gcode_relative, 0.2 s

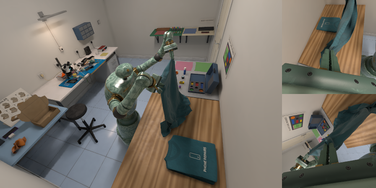R 536 -199 1318, 31 67 -67, -33 -59 -74, 4. L 538 189 1315, 31 -67 -67, -94 -12 -31, 3. Base. Camera 722 -871 1884, -35 66 -67, 93 35 -14

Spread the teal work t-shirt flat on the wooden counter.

T1 G91 G1 X0.1 Y-4.0 Z2.0 A4.2 B10.2 C-9.4 S3.5
T2 G91 G1 X-0.3 Y4.0 Z1.9 A0.0 B0.0 C0.0 S3.6
